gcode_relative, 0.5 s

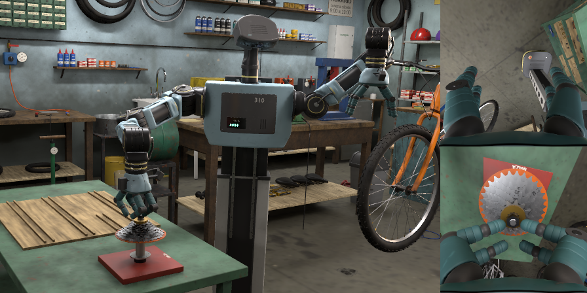R 598 -309 143, 0 0 -100, 69 72 0, 19, tips 19 -18 109, 19 17 109, -19 16 108, -19 -16 108. L 352 369 444, 0 0 -100, 0 -100 0, 112, tips 19 66 131, 19 -66 131, -19 -66 131, -19 66 131. Base. Camera 1946 -57 595, -98 -2 -17, -3 100 4

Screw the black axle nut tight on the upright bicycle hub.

T1 G91 G1 X-17.0 Y-10.1 Z42.7 A0.0 B0.0 C4.6 S18.1
T1 M100 (thumb) 0.0 0.3 1.0
